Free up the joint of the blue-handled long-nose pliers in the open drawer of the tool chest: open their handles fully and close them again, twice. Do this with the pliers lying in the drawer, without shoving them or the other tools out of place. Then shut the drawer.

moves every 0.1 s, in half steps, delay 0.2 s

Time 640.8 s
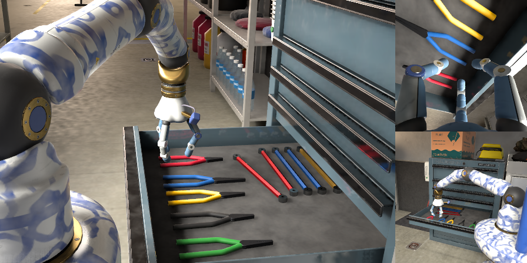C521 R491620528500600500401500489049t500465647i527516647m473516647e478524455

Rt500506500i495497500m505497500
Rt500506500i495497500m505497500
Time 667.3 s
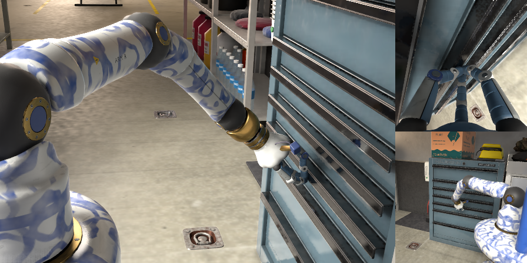C521 R570628513574566513435575489000t500497643i505505647m495505647e482538456

R431484489t500504498i489492491m512492491
R419480487t500490503i506503499m494503499
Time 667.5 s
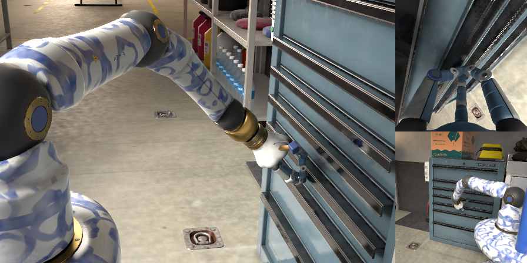C521 R569628513574566513435575489000t500497643i505505647m495504647e480536456

R416480486t500484503i513507500m487507500
R419478487t500481502i517509500m484509500
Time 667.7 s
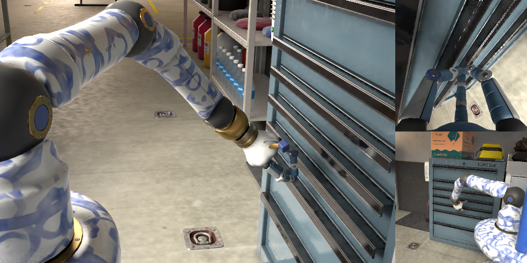C521 R561626511574566513435575489000t500495643i506504647m494504647e473532458

R421480487t500480501i518510501m482510501e425470502
R438486489t500481500i517510500m483510500e442478499
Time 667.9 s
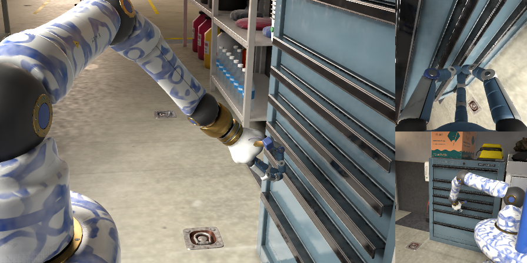C521 R555624510574566513435575489002t500491645i508505646m492505646e464528459

R458490492t500481500i517509500m483510500
R481496495t500482500i517509500m483510500
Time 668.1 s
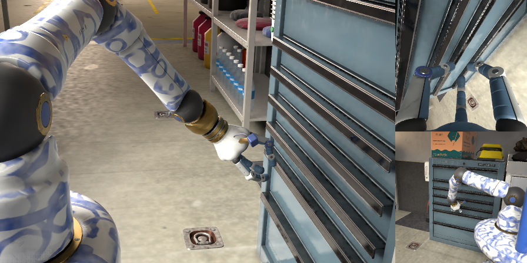C521 R544622509574566513435575489032t500475646i521512646m480512647e456524459

R493498500t500482500i517509500m483510500
Rt500482500i517510500m483509500
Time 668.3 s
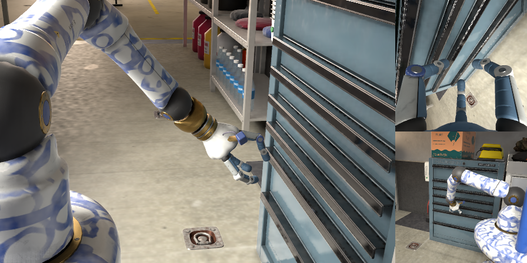C521 R539621508574566513435575489056t500463646i531518646m470518647e452522459

Rt500482500i516510500m484509500
Rt500485500i516510500m484509500
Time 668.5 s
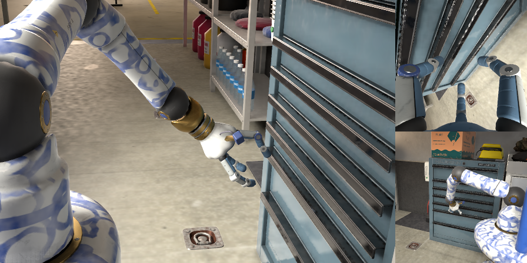C521 R538621507574566513435575489079t500452646i541523647m459524647e451522459

Rt500483500i516509500m484509500
Rt500484500i515509499m485509499
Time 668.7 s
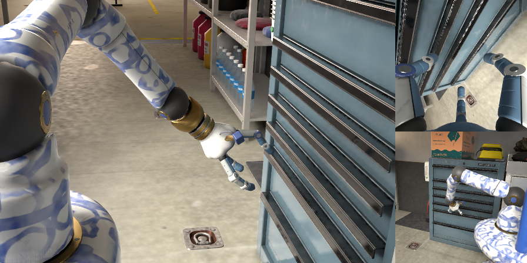C521 R538621507574566513435575489096t500443646i548528647m452528647e451522459

Rm490506499
Rt500494500i505503500
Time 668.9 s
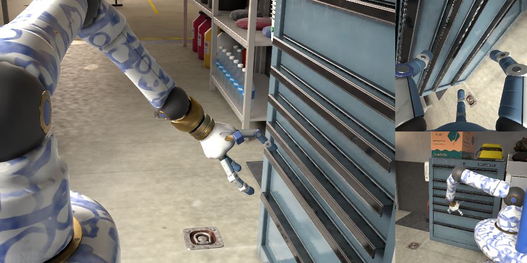C521 R538621507574566513435575489118t500433647i558534647m442534647e451522459

hold
hold
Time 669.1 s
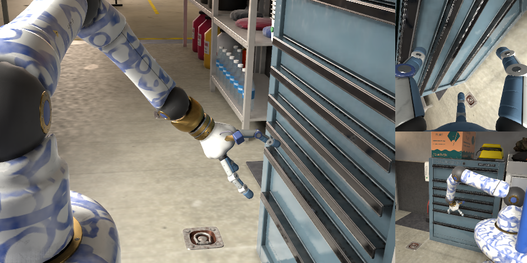C521 R538621507574566513435575489142t500420647i570540646m430540646e451522459

hold
hold
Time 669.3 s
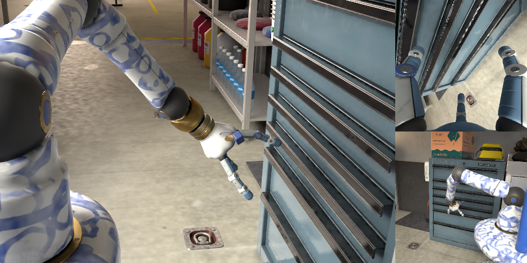C521 R538621507574566513435575489142t500418647i572542646m429541646e451522459

hold
hold
